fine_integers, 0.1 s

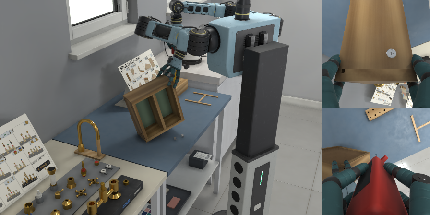R 491 29 1262, 0 0 -100, 2 -100 0, 21, tips 19 -19 130, 19 19 130, -19 16 130, -19 -16 130. L 399 157 1124, 6 50 -87, -99 11 0, 105, tips 20 60 132, 19 -61 132, -19 -61 132, -19 60 133. Base. Camera -1127 1263 1869, 74 -52 -43, -58 -82 0
49076,2867,126225,-31402,-366,-62,2136,1865,-1861,13003,1857,1896,13018,-1857,1627,12987,-1857,-1594,12975,39878,15728,112364,-18054,20212,4847,10490,1950,6030,13213,1857,-6080,13168,-1857,-6058,13179,-1857,6041,13251,0,0,0

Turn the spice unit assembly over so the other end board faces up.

49013,3057,126319,-31410,-369,-67,651,1770,693,11811,2257,-2004,10614,-1557,-2368,10006,-1457,2206,10275,39569,14520,111053,-17700,19810,5308,9014,1887,2613,13501,1857,-625,12973,-1857,-628,12975,-1857,686,13127,2,24,-4
